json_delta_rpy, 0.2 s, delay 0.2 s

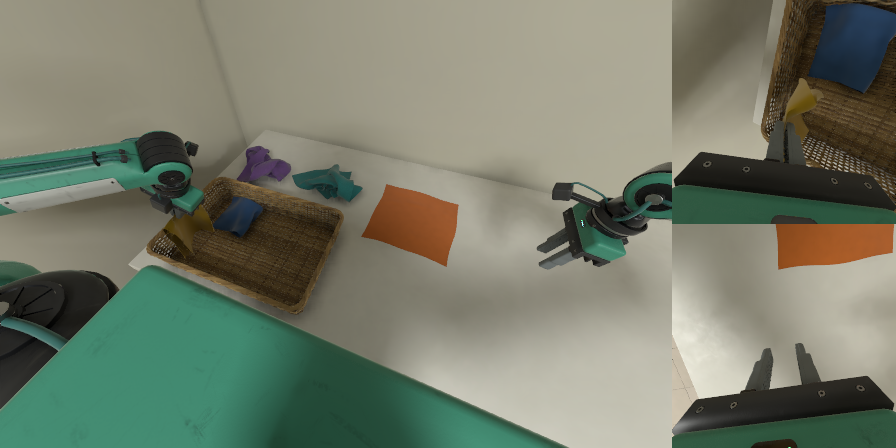R 539 -288 172, 1 14 -99, 100 1 1, 32. L 338 535 172, 0 46 -89, 8 -88 -46, 3. Base. Head 22 52. Camera 123 29 623, 57 23 -79, 38 -93 0

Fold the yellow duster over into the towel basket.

{"left": {"grip": 0.04}}
